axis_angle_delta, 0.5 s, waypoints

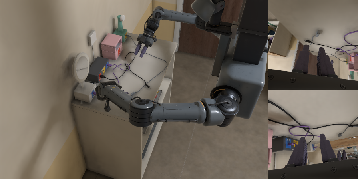R 600 -307 82, 21 70 -68, -96 28 -1, 31. L 557 66 106, -23 -71 -67, 95 -31 0, 22. Base. Camera 103 1122 1345, 24 -65 -73, -94 -34 -1

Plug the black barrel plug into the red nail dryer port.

right position: -5.5 9.3 -0.4; rotation: -0.02 0.00 1.00 34.9
left position: 0.0 0.0 0.0
base: 0.0 0.0 0.0
